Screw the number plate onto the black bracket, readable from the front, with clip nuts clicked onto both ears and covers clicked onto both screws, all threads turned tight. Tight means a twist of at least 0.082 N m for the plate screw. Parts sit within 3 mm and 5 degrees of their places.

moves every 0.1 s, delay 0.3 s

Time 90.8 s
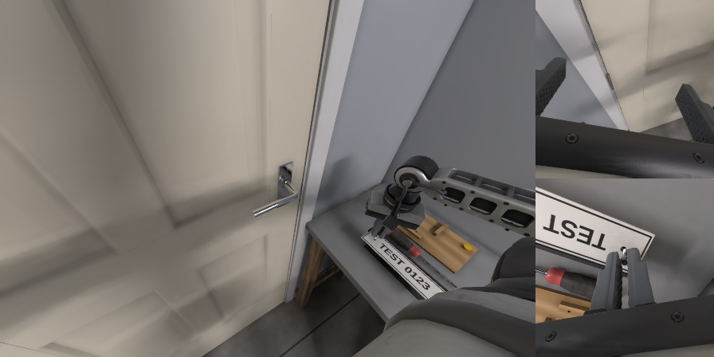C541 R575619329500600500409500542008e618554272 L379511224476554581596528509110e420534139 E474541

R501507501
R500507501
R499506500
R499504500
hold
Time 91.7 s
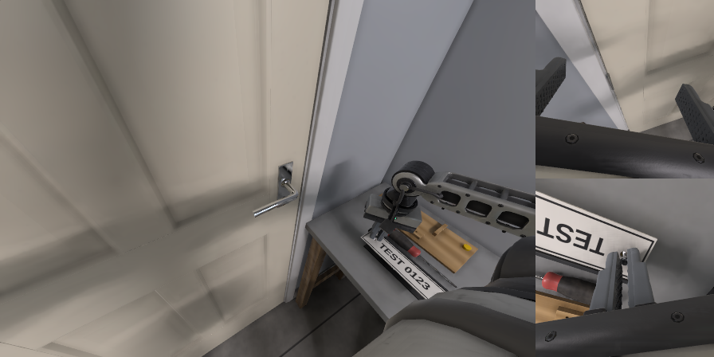C541 R575623329500600500409500542008e618554273 L379511224476554581596528509110e420534139 E474541

R500505501500522500500
R499502502501541500500
R499500501501550500500
R499500501501552501500
R499500501501552501500
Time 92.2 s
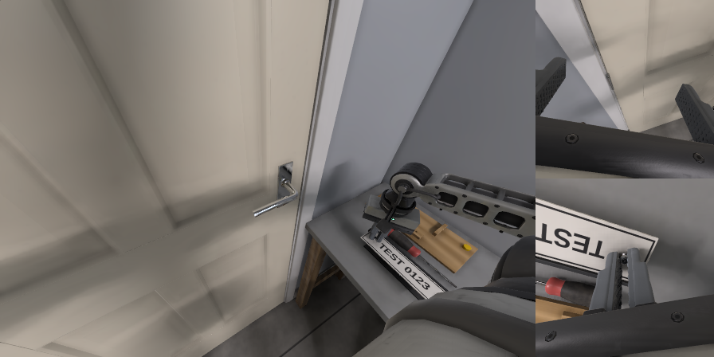C541 R575624329501600499421501561008e617556273 L379511224476554581596528509110e420534139 E474541

R499500501501552500500e492521492
R499500501501552500500
R499500501501552500500
R499500501501553500500
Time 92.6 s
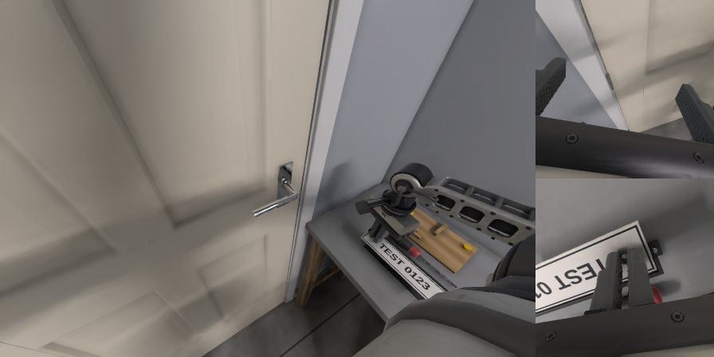C541 R575624329500600499485501599008e615563270 L379511224476554581596528509110e420534139 E474541

R499500501501553500500e486524492
R499500502501552500500
R499500501501552500500e489517495
R499500501501552500500e494508497
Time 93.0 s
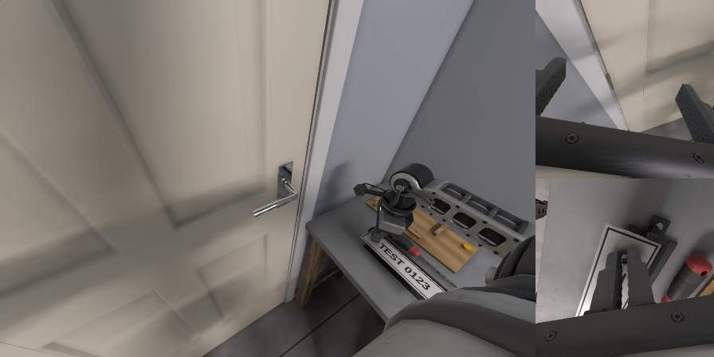C541 R575624329500600499559500580008e610572267 L379511224476554581596528509110e420533139 E474541

R499500501501552500500e498503499
R499500502501552500500e501499500
R499500502501553500500e498502499
R499500502501553500500e497503499
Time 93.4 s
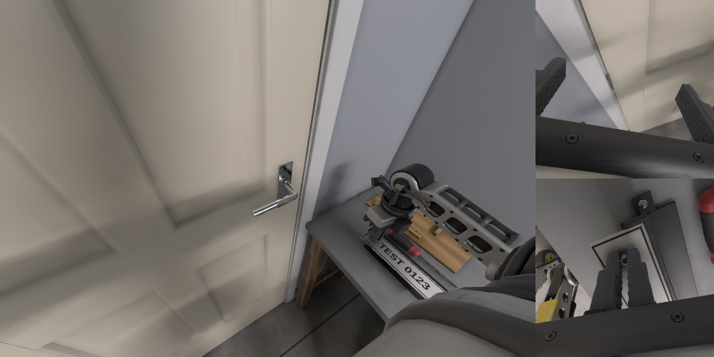C541 R575625329500600499599500516008e607577265 L379511224476554581596528509110e420534139 E474541

R499500501501552500500e500500500
R499500501501552500500e502498500
R499500501501552500500e500500501
R499500502501552500500e499501501
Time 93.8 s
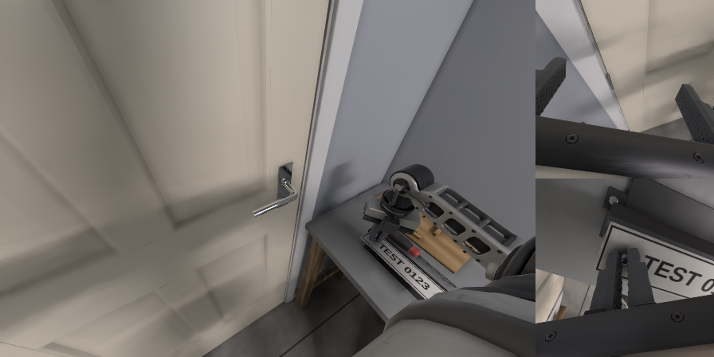C541 R575625329500600500581500441008e607577265 L379511224476554581596528509110e421534139 E474541

R499500502500552500500e500499501
R499500501501553500500e501498501
R499500501501549500510e499502500
R499500501500530500507
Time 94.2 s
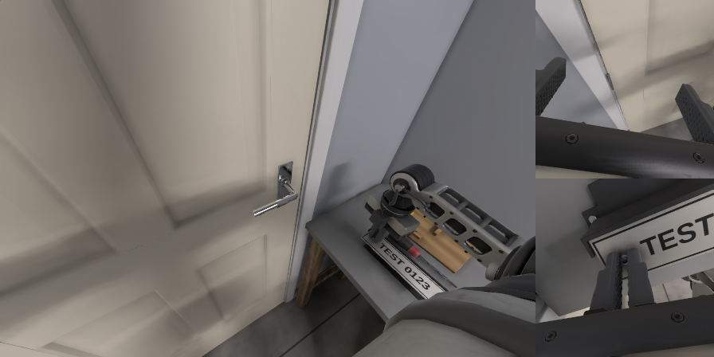C541 R575625329500600500517500401008e607577265 L379511224476554581596528509110e420533139 E474541

R500500501500507500500
R500500500500479500500
R500500499500457500500
R500500500500447500500
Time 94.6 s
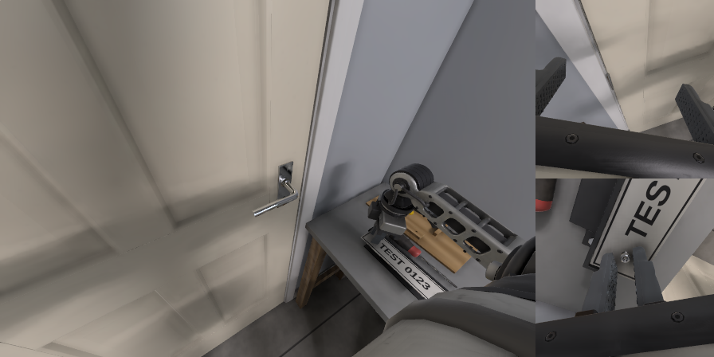C541 R575624329500600500462500407015e607578265 L379511224476554581596528509110e420533139 E474541

R500500500500445501500
R500500500500444501500
R500500500500445500500
R500500500500445500500
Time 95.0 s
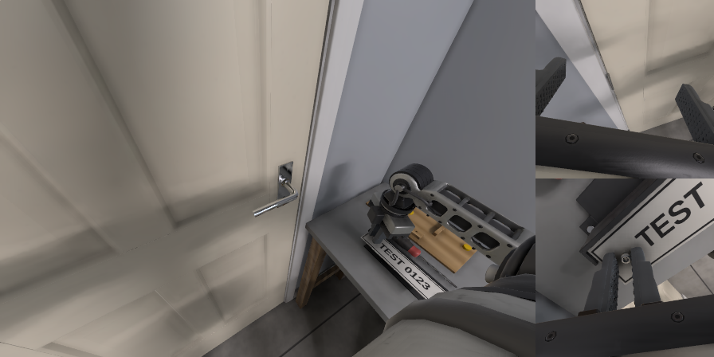C541 R575624330500600500524500403015e612569268 L379511224476554581596528509110e420533139 E474541

R500500500500445500500
R500499500500445500500
R500499500500445500500
R500500500500445500500
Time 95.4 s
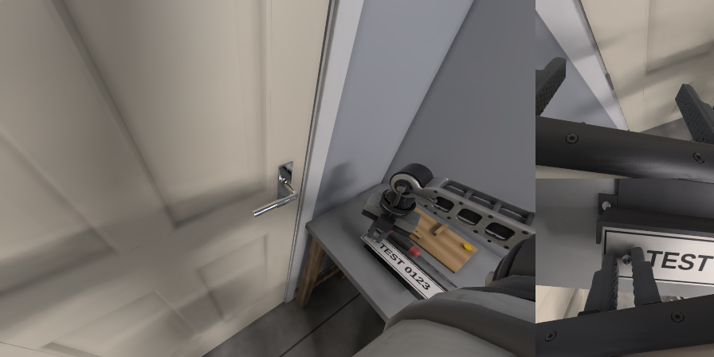C541 R575624329500600500588500452015e616560271 L379511224476554581596528509110e420533139 E474541

R500500500500445500500
R500500500500445500500
R500500500500445500500
R500500500500445500500e500496503
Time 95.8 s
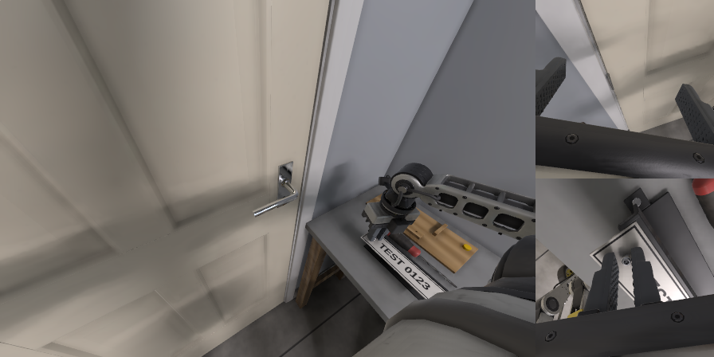C541 R575624329500600500595500532015e618553274 L379511224476554581596528509110e420533139 E474541

R500500500500444500500
R500500500499445500500e499503500
R500500500499445500500
R500500500500445500500
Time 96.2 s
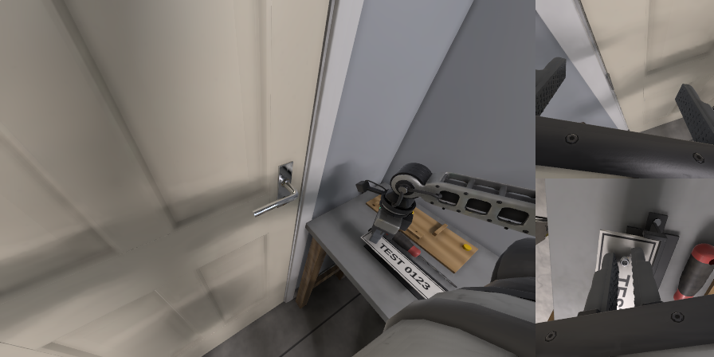C541 R575624329500600500540500592015e618550275 L379511224476554581596528509110e420533139 E474541

R500500500500445500500e500500500
R500500500500445500500
R501500500500445500500e499503499
R500500500500444500500
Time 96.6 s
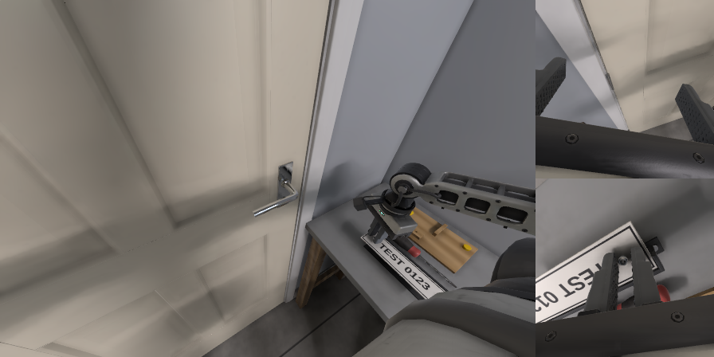C541 R575625329500600500459500591015e618550276 L379511224476554581596528509110e421534139 E474541

R500500500500444500500e499502500
R500500500499445500500e500502499
R500500500500449500500
R500500500500468500500
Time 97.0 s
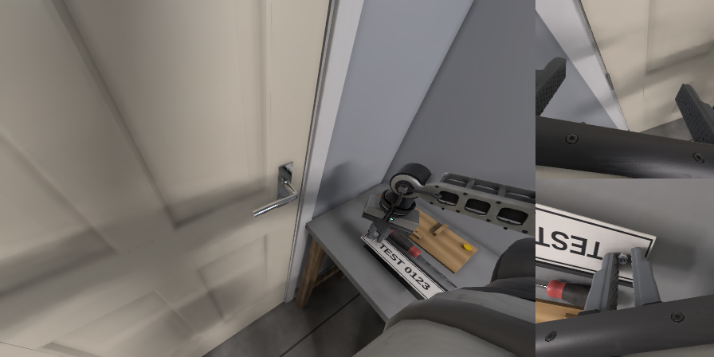C541 R575625330500600500405500531015e618550275 L379511224476554581596528509110e421534139 E474541

R500500500500488500500
hold
R500500500500500500485
hold
